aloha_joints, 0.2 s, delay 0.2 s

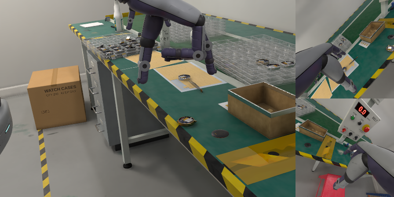R joints -6 21 99 -42 30 31, 591 -284 1010, 0 0 -100, 100 0 0, 65, tips 17 -9 137, 28 110 138, 6 36 99, -11 31 89. L joints -4 19 104 -46 26 33, 576 296 994, 0 0 -100, -100 0 0, 106, tips 17 12 136, 28 -115 137, 6 -116 138, -18 -116 134. Camera 522 -834 1190, 2 93 -37, 99 -6 -9
[-0.066, 0.336, 1.818, -0.797, 0.453, 0.582, 1.00, 0.017, 0.012, 0.136, 0.028, -0.115, 0.137, 0.006, -0.116, 0.138, -0.018, -0.116, 0.134, -0.107, 0.368, 1.720, -0.737, 0.524, 0.539, 0.62, 0.017, -0.009, 0.137, 0.028, 0.110, 0.138, 0.006, 0.036, 0.099, -0.011, 0.031, 0.089]

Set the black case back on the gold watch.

[-0.066, 0.336, 1.817, -0.796, 0.453, 0.581, 1.00, 0.017, 0.012, 0.136, 0.028, -0.115, 0.137, 0.006, -0.116, 0.138, -0.018, -0.116, 0.134, -0.183, 0.523, 1.703, -0.950, 0.479, 0.825, 0.37, 0.017, 0.010, 0.132, 0.026, 0.092, 0.133, 0.005, 0.037, 0.099, -0.011, 0.031, 0.088]
